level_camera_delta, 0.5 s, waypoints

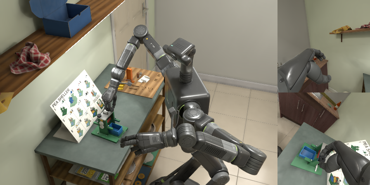R -211 1213 1481, 0 100 0, -57 0 -82, 17, tips 14 30 124, 24 62 126, 7 63 125, -10 43 56, -22 42 51. L -61 874 849, -67 65 35, 73 50 47, 61, tips 15 -8 124, 24 -85 125, 6 -85 125, -10 -40 66, -21 -39 59. Base. Camera 1382, -2 59 80, 100 3 0

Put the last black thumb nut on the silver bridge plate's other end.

R500501501500566500485t501513497i499493498m500492497r500500500l500500500 L500500500500500500501t500500500i500500500m500500500r500500500l500500500 B500500500
